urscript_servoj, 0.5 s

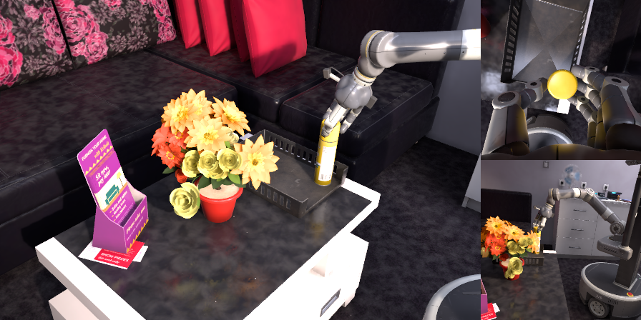R joints 0 53 84 89 136 -81 -32, 499 507 675, 24 27 -93, 81 -59 4, 50, tips 0 -35 176, 30 27 178, 0 38 179, -30 24 177. Torso joints 326. Camera -694 863 1325, 84 -6 -54, -5 -100 3
servoj([-0.0026, 0.9311, 1.4658, 1.5608, 2.3769, -1.4212, -0.5559])
rq_move(171)
set_thumb([0.000, -0.035, 0.176])
set_index([0.030, 0.027, 0.178])
set_middle([0.000, 0.038, 0.179])
set_ring([-0.030, 0.024, 0.177])
set_torso([0.326])

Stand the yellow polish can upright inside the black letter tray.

servoj([-0.0072, 0.9255, 1.4585, 1.5601, 2.3770, -1.4191, -0.5410])
rq_move(158)
set_thumb([0.000, -0.039, 0.176])
set_index([0.030, 0.031, 0.178])
set_middle([0.000, 0.043, 0.179])
set_ring([-0.030, 0.028, 0.178])
